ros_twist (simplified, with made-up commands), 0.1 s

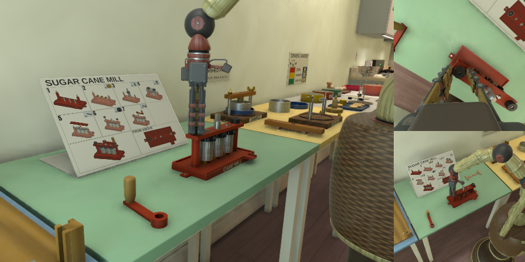R 499 334 148, 0 0 -100, 67 -74 0, 41. Base. Camera -101 991 355, 65 -72 -25, -73 -68 3

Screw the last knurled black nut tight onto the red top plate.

twist: {linear: {x: 0.000, y: 0.000, z: 0.000}, angular: {x: -0.01, y: 0.05, z: 1.95}}
gripper: {position: 0.041}
cmd_vel: {linear: {x: 0.000, y: 0.000}, angular: {z: 0.00}}
